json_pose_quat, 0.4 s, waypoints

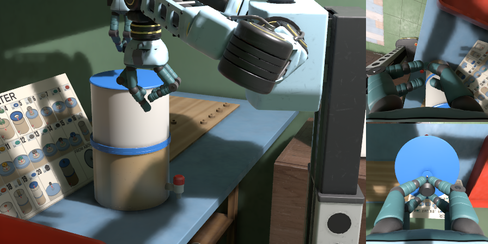R 407 43 388, 0 0 -100, 32 95 0, 1, tips 19 -8 130, 19 9 130, -19 9 130, -19 -8 130. L 330 285 317, 0 0 -100, 100 -5 0, 0, tips 1 0 132, 19 -13 105, -19 -13 106, -19 13 106. Base. Camera 169 1370 640, 8 -95 -31, -100 -8 1
{"right": {"position": [0.407, 0.043, 0.388], "rotation": [0.002, 0.161, 0.987, 0.000], "gripper": 0.001, "thumb": [0.019, -0.008, 0.130], "index": [0.019, 0.009, 0.130], "middle": [-0.019, 0.009, 0.130], "ring": [-0.019, -0.008, 0.130]}, "left": {"position": [0.330, 0.285, 0.317], "rotation": [0.001, 0.726, 0.688, -0.003], "gripper": 0.000, "thumb": [0.001, 0.000, 0.132], "index": [0.019, -0.013, 0.105], "middle": [-0.019, -0.013, 0.106], "ring": [-0.019, 0.013, 0.106]}, "base": [0.000, 0.000, 0.000]}

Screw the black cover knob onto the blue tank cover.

{"right": {"position": [0.405, 0.044, 0.352], "gripper": 0.000, "thumb": [0.019, 0.000, 0.127], "index": [0.021, -0.007, 0.122], "middle": [-0.017, -0.005, 0.124], "ring": [-0.017, 0.009, 0.121]}, "left": {"rotation": [0.000, 0.726, 0.688, -0.002], "thumb": [0.002, 0.000, 0.132], "middle": [-0.019, -0.013, 0.107]}}
